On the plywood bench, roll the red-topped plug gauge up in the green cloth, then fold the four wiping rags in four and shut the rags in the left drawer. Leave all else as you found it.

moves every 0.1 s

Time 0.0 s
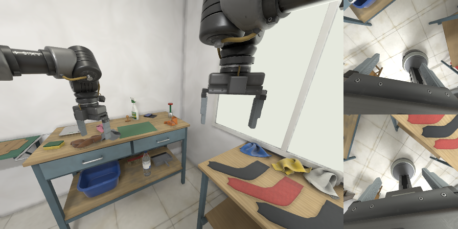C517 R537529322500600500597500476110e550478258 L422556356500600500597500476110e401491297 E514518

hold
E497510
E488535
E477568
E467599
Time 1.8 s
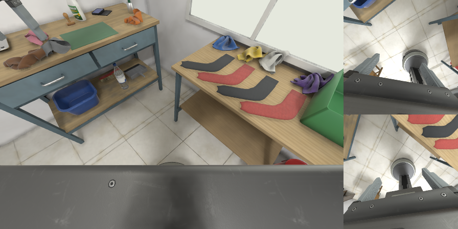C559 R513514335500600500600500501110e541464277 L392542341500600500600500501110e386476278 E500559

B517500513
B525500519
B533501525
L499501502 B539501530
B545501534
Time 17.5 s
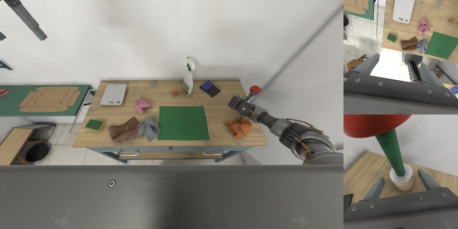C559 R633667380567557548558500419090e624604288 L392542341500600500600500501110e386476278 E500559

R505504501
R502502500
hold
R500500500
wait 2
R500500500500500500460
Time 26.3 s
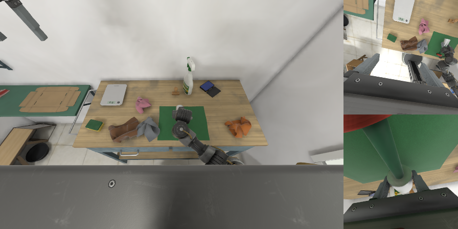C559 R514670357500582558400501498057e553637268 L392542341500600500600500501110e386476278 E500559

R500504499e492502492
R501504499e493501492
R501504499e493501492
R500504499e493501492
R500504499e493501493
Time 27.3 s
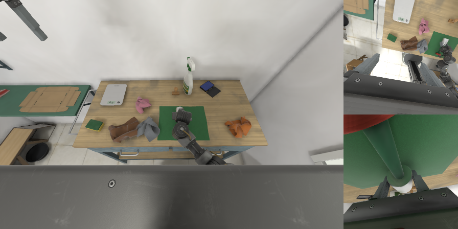C559 R514675357499582557400500498057e548638263 L392542341500600500600500501110e386476278 E500559

hold
hold
hold
hold
hold
hold
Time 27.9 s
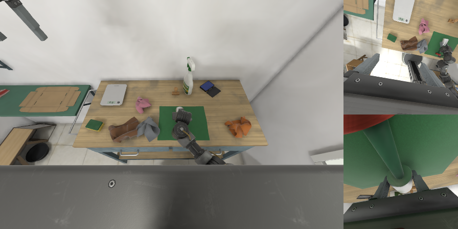C559 R514675357499582557400500499057e548638262 L392542341500600500600500501110e386476278 E500559

R501498499501500500500
hold
hold
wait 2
R500498500500500500510
R500500500
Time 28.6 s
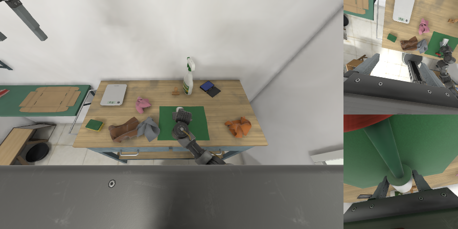C559 R515675357499582557400500499062e548638262 L392542341500600500600500501110e386476278 E500559

hold
hold
R501500500500500500505
hold
hold
R500500500
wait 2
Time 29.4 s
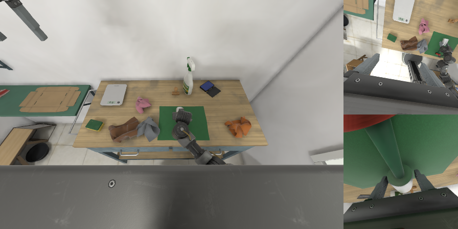C559 R515675357499582557400500499072e548638262 L392542341500600500600500501110e386476278 E500559

R500500500500500500503
hold
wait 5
R501501500
hold
hold
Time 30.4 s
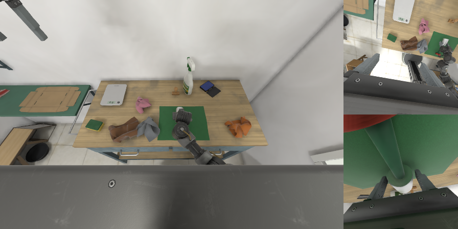C559 R515675357499582557400500499075e548638262 L392542341500600500600500501110e386476278 E500559

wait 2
L500500500
L498502499500501500500
L496504498501502499500
L494507498501502498500
L492509497501503498500
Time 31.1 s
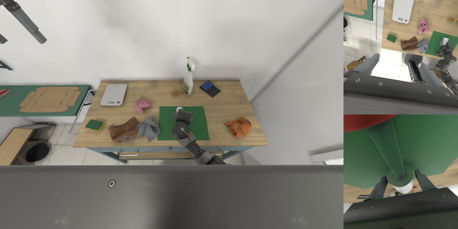C559 R515675357499582557400500499075e548638262 L391544340502600501600498498110e384477277 E500559

L490511497501504498500
L489514496502505497500
L489516495503506496500
L488519494503507496500
L488522494504507496500
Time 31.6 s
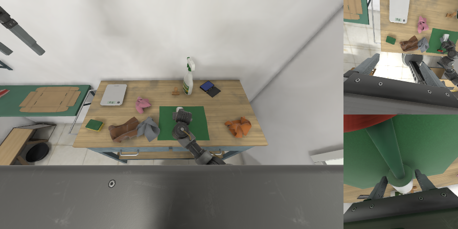C559 R515675357499582557400500499075e548638262 L385552338507600505599493488110e374483272 E500559

L490524494504508495500
L491526494505508494500
L494528494507509493500e468532484
L496531494508510493500e466538482
L499532494509510492500
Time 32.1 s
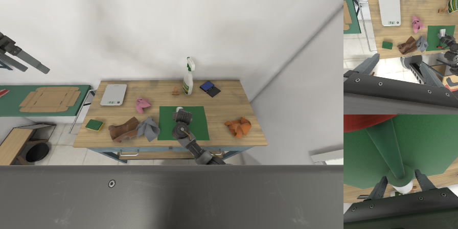C559 R515675357499582557400500499075e548638262 L382565335518598512595486473110e359497264 E500559

L503532494510510492500
L509532495511511491500
L514531496513511491500
L519530496514510491500
L523528497515509490500
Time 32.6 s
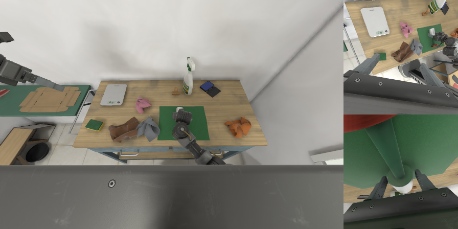C559 R515675357499582557400500499075e548638262 L388582333538588528585480451110e345521254 E500559

L528525498517509489500
L531520500519508489500
L530516503520506489500
L522513511521501489500
L508513523521496491500e506574486
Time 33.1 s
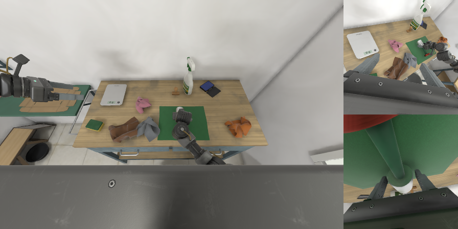C559 R515675357499582557400500499075e548638262 L400591335555566551576484437110e341554244 E500559

L495517533521491493500e512575490
L489523539519487494500e519575497
L489528541515486495500e526575503
L495532541512486496500e532573510
L503534540510487498500e538568515
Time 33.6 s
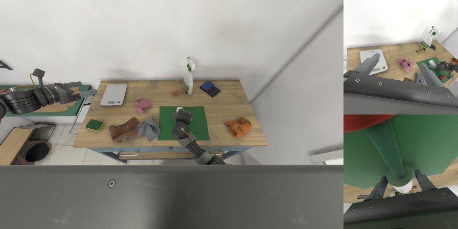C559 R515675357499582557400500499075e548638262 L397604355547544577587493451110e351591244 E500559

L512537539508488499500e543565519
L522537539505490499500e548559524
L533537538503492499500e553553529
L544534538501494500500e557546532
L554531536499496501500e560539534
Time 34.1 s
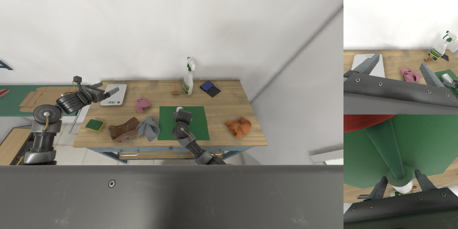C559 R515675357499582557400500499075e548638262 L410621372537537585593495462110e376619257 E500559

L563525533498498502500e562532535
L569520531497499503500e563525536
L571517531496498504500e565519536
L561516529492494506500e562512533
L544518521488489507500
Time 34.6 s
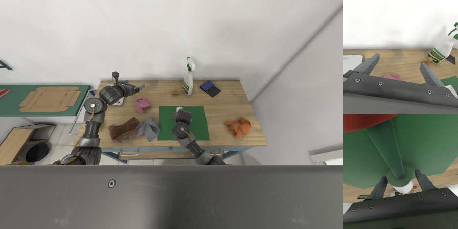C559 R515675357499582557400500499075e548638262 L444631390528546584595498469110e407631274 E500559

L527520511485485508500e541502520
L516522502483485507500e533501514
L513522493482486505500e529500512
L514521487481488504500e525499511
L517521482481489504500e524498510
